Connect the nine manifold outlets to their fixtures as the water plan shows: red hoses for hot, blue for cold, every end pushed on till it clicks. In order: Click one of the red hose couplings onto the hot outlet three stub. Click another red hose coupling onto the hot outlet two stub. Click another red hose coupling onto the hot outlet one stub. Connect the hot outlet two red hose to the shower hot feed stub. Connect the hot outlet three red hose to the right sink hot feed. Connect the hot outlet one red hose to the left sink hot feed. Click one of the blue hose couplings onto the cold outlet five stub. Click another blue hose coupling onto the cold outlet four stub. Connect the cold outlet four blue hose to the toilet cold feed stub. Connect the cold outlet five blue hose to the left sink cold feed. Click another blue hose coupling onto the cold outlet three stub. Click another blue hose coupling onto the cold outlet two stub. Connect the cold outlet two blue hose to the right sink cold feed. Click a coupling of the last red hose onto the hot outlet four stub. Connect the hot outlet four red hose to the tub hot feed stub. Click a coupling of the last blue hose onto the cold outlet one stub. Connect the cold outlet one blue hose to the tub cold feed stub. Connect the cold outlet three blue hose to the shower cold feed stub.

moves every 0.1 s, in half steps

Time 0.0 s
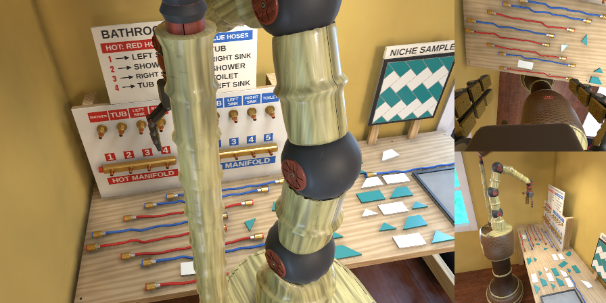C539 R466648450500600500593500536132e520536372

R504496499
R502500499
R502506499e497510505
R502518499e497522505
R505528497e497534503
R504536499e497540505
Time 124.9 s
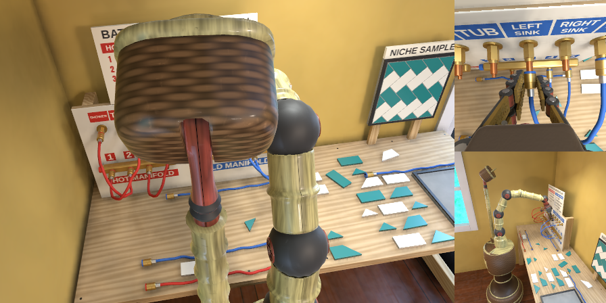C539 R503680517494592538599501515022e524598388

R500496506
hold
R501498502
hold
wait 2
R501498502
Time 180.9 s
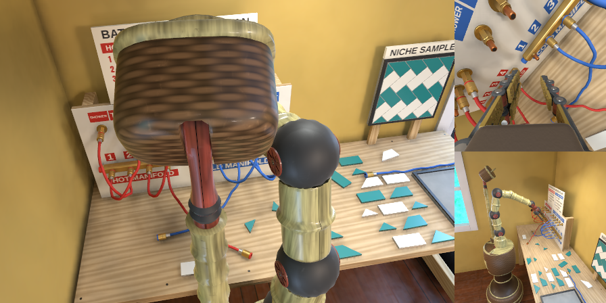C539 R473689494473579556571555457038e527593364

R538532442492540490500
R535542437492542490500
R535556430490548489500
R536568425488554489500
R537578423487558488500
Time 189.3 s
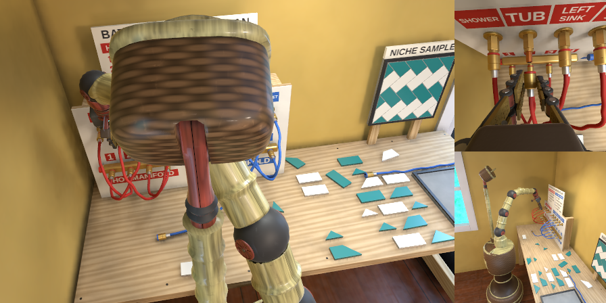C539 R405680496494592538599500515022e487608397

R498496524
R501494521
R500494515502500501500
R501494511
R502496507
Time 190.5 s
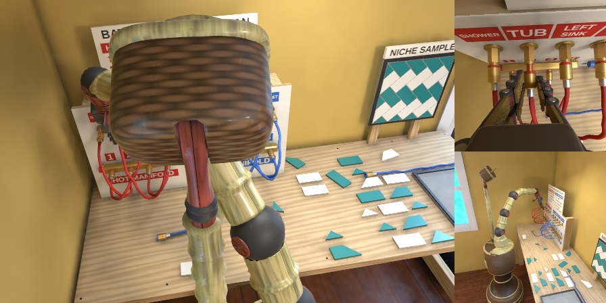C539 R404680502494592538599500516022e484611402

R501494511
R500494515
R500494515
R500494515
R500494515
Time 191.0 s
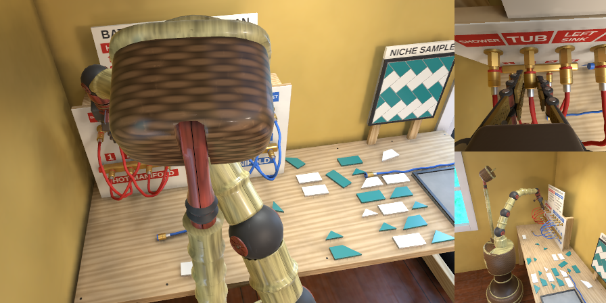C539 R404680504494592538599500516022e483613404

R499494518
R498494522
R498494524
R498494522
R502496499500500500500
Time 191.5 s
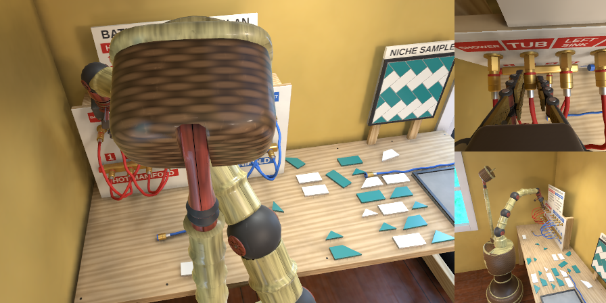C539 R404680506494593537599500516022e481615406

R503496495502500501500
hold
hold
hold
hold
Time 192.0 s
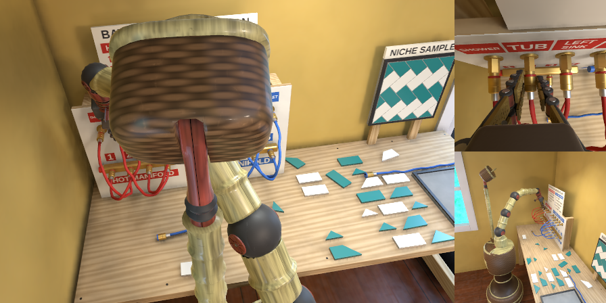C539 R404680506494592538599500516022e482613405

R505496495500500500516
R505496495502500501500
hold
hold
hold
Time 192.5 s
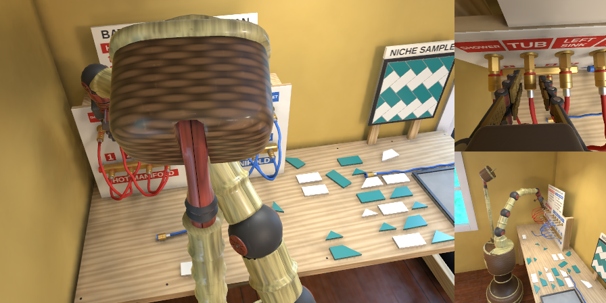C539 R404679506494592539599500516036e483613404

hold
hold
R504482493
R506460483
R532446473498492501500
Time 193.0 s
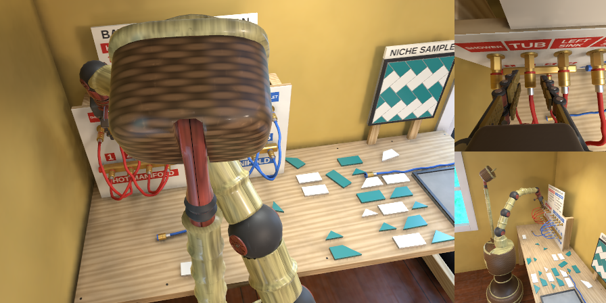C539 R404675504494592539599500516038e483612403

R564450467496482501500
R601462468494476498500
R623472472494474498500
R633484474493474496500
R633488474493474496500
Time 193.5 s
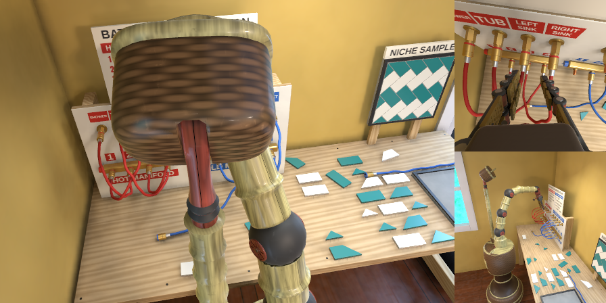C539 R431668497487594533593500537038e502601392

R631488472493476496500
R634488471493476496500
R634488471493478496500
R634488471493480494500
R634486469495482495500
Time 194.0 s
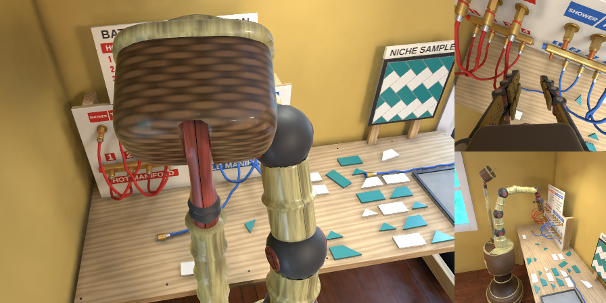C539 R464666489483595525584500555038e519595378

R634486469495484495500
R634486469497488497500
R633490473497490495500
R621492480497492495500
R602494489
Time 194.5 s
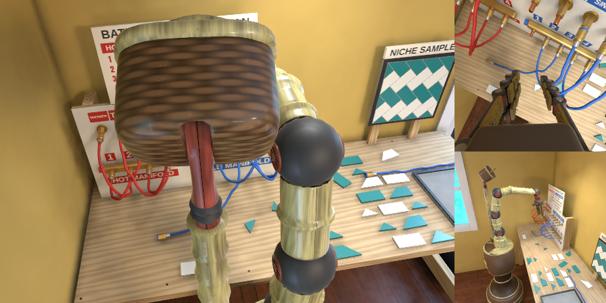C539 R496664482482596522577500563038e528593366

R573498496497498497500
R548498500
R525500500
R510498501501500498500
hold
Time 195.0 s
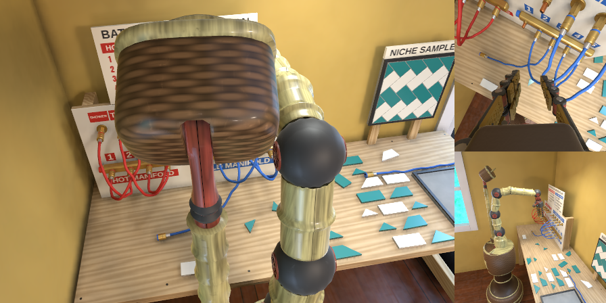C539 R504664483482596520577501564038e528593365

hold
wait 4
R501496498
hold
hold
hold
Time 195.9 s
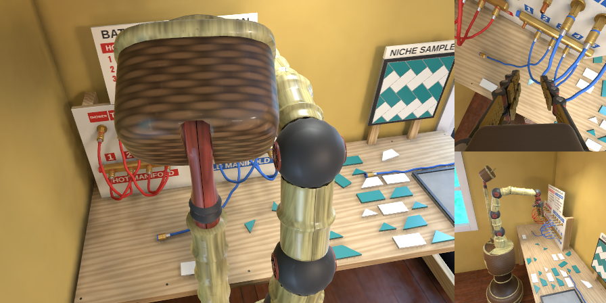C539 R504664483483596521577500564038e528593365

B499497500
B497490500
B495480500
B493471500
R510498501 B491462500
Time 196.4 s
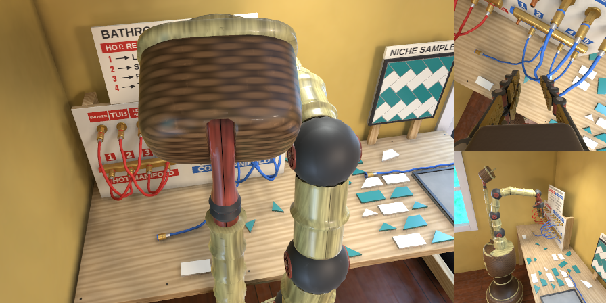C539 R513664484483596521577500564038e536593365

B490454500
B488448500
B487444500
B486441500
B486439500
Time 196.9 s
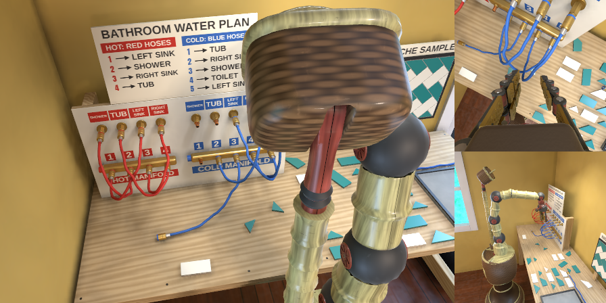C539 R541664488483596521577500564038e562593370

B486439500
B486441500
B487446500
B488451500
B490458500
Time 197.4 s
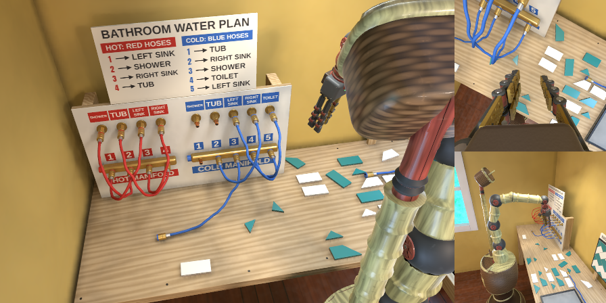C539 R567664492483596521577500564038e591593374

B492466500
B494475500
B496484500
hold
hold
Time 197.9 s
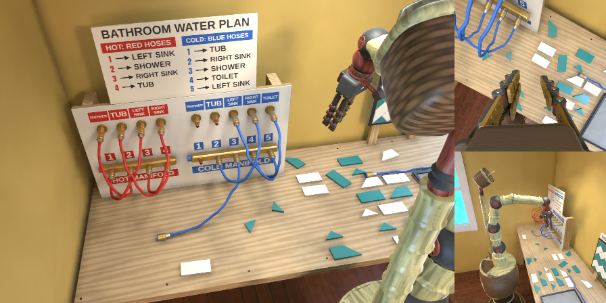C539 R579664494483596521577500564038e603593376

hold
hold
hold
R519508505498492499500
R533522515496484501500
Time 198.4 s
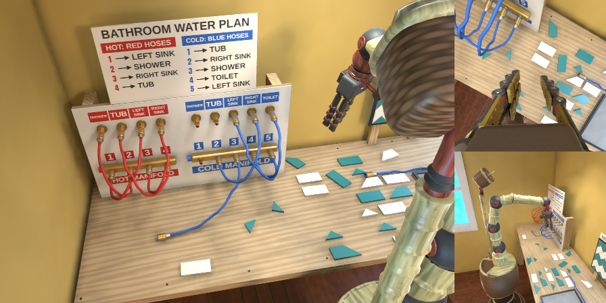C539 R580665494482597519575500567038e603593376

R548548531494478500500
R557570542492474500500
R566590548492468498500
R572598550492464498500
R572602550492462498500
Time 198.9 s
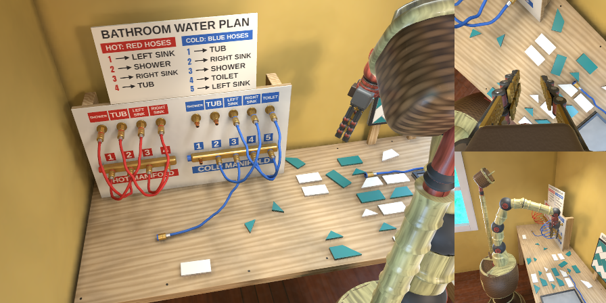C539 R595686506479597507554506584038e604597396

R571600552491462496500
R573600552491462496500
R573600554493462494500
R573600554493460494500
R573596554494460492500
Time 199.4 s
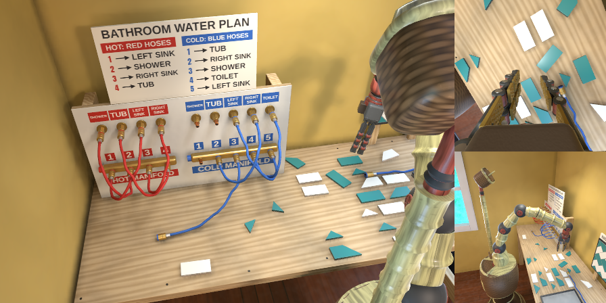C539 R612709519481598493526512596038e611609425

R574596556494460492500
R576594559496462493500
R574596556496464491500
R573592554496466491500
R561582545498472491500
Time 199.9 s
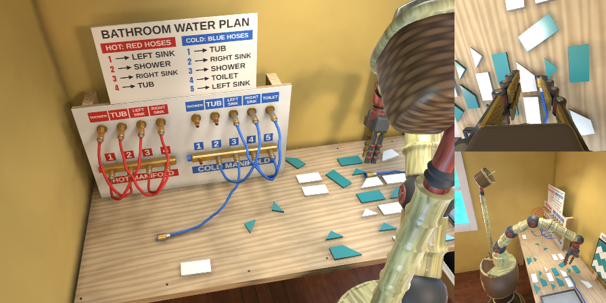C539 R633737535492598481492519598038e619629450

R547566535500478494500
R528544520502486494500
R514526508
R504510501
hold
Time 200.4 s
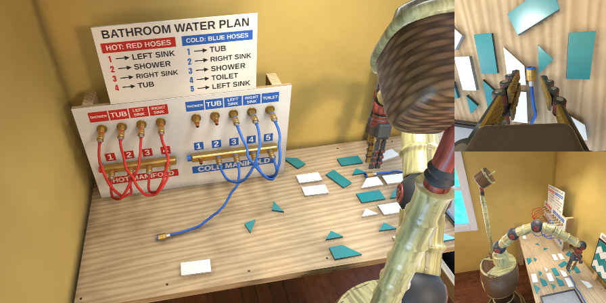C539 R639747539496598480484519597038e621639457

hold
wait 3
R497494497
hold
hold
hold
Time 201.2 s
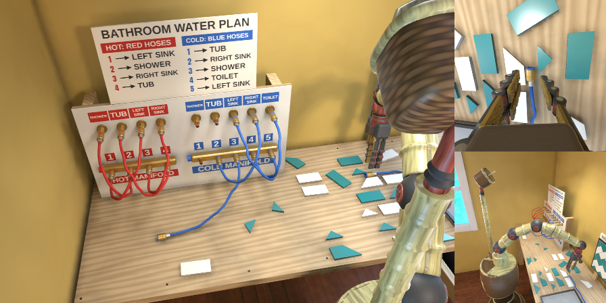C539 R639746539496598480485519597038e621639457

R505512495501498498493
R512528493502496494500
R513538491500496492500
R510532492
R504528493501500496500
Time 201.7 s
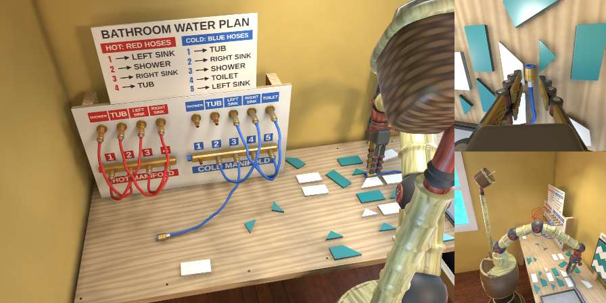C539 R641754538500598480483520597031e621641458

R504522493
R500516494
R500510494
R499506496
R499502496500498500469
